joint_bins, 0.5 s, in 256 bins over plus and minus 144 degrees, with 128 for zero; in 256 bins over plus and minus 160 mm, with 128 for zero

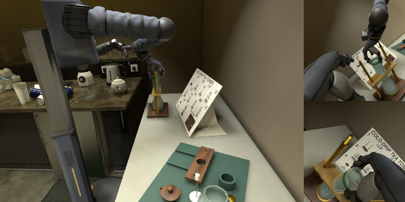R joints 82 8 -107 105 41 -87 112, 475 46 1094, 2 0 -100, 99 -11 2, 48, tips 15 15 124, 24 78 125, 7 79 125, -10 43 56, -22 41 51. L joints -17 48 20 120 108 -60 -47, 405 257 1190, 20 -52 -83, -53 65 -54, 96, tips 15 12 123, 21 -106 124, 4 -106 125, -13 -107 122, -28 -104 102. Torso joints 925. Camera 27 -992 1383, 34 86 -37, 92 -39 -7

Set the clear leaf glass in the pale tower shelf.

127 128 128 127 128 128 128 90 128 123 130 128 130 128 128 131 129 128 128 128 128 128 128 128 128 128 128 128 128 128 255 128 128 128 128 128 128 128 128 128 128 128 128 128 128 128 128
